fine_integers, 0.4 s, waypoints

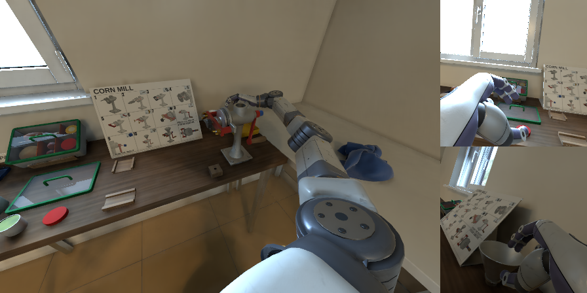R 626 -555 128, 41 61 -68, 69 29 67, 40, tips 15 19 124, 24 74 125, 6 75 125, -10 40 66, -21 39 60. L 440 264 160, 51 -72 -47, -80 -20 -57, 48, tips 15 -15 124, 24 -78 125, 6 -79 126, -10 -40 66, -21 -39 59. Head -40 38. Camera 116 -56 444, 60 -51 -61, -64 -76 0
62611,-55544,12763,13672,24661,12261,3987,1486,1936,12406,2368,7383,12500,641,7462,12509,-967,4047,6622,-2136,3912,5991,43956,26382,16025,17488,-18963,15455,4845,1499,-1506,12434,2378,-7822,12539,582,-7880,12557,-997,-4010,6589,-2139,-3891,5934,-7006,6580

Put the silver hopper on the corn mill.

65124,-51976,7802,13671,24661,12259,4012,1497,1916,12408,2366,7399,12502,639,7444,12457,-972,4077,6619,-2114,3980,5958,43927,26420,16001,17486,-18963,15454,4810,1558,-1538,12437,2375,-7803,12537,579,-7886,12553,-999,-4015,6605,-2083,-3883,5861,-6991,6581
